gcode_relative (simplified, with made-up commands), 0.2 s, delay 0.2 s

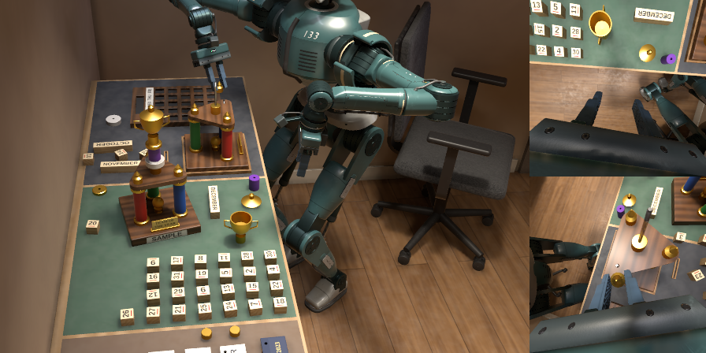R 321 -121 208, 3 49 -87, 100 -7 0, 24. L 391 337 206, 11 -9 -99, -65 -76 -1, 54. Base. Camera 1368 1315 1202, -52 -60 -60, -77 63 4

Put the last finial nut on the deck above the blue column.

T1 G91 G1 X0.4 Y7.0 Z-2.1 A0.0 B0.0 C0.0 S1.4
